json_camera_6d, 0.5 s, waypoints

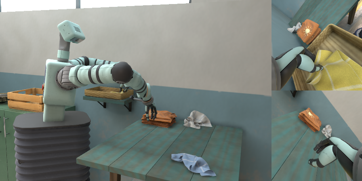R 84 160 1445, -3 99 17, 59 -12 80, 31, tips 13 18 105, 18 61 105, 3 61 106. L -108 22 1969, -37 88 30, -83 -46 31, 0, tips 12 -29 106, 18 -41 105, 4 -41 106. Base. Camera 1324, 3 -99 -16
{"right": {"position": [0.084, 0.160, 1.445], "rotation": [-0.803, -0.120, 0.583, 0.595, -0.118, 0.795], "gripper": 0.031, "thumb": [0.013, 0.018, 0.105], "index": [0.018, 0.061, 0.105], "middle": [0.003, 0.061, 0.106]}, "left": {"position": [-0.108, 0.022, 1.969], "rotation": [-0.411, 0.137, -0.901, -0.831, -0.462, 0.309], "gripper": 0.000, "thumb": [0.012, -0.029, 0.106], "index": [0.018, -0.041, 0.105], "middle": [0.004, -0.041, 0.106]}, "base": [0.000, 0.000, 0.000]}

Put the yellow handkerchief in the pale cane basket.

{"right": {"position": [0.083, 0.159, 1.445], "rotation": [-0.811, -0.114, 0.574, 0.584, -0.117, 0.803], "gripper": 0.030, "thumb": [0.013, 0.017, 0.104], "index": [0.018, 0.061, 0.105], "middle": [0.003, 0.061, 0.106]}, "left": {"position": [-0.107, 0.023, 1.968], "rotation": [-0.411, 0.134, -0.902, -0.833, -0.458, 0.312], "gripper": 0.000, "thumb": [0.013, -0.042, 0.102], "index": [0.017, -0.034, 0.103], "middle": [0.004, -0.036, 0.104]}, "base": [0.000, 0.000, 0.001]}
